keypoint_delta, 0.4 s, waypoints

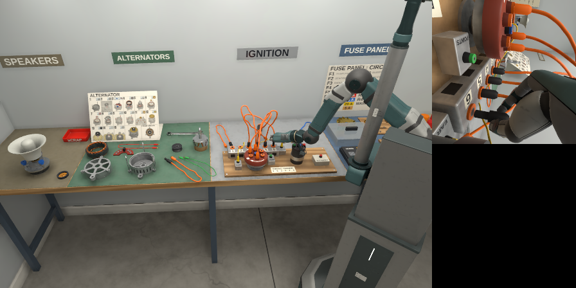R 302 928 1334, -15 59 79, -98 -17 -7, 5, tips 16 32 124, 16 59 125, 7 45 62. Base. Camera 1895, -1 58 81, 100 2 0

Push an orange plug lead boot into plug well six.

R500505498494499500505501501t501515495i502484494m500500500 B500500500
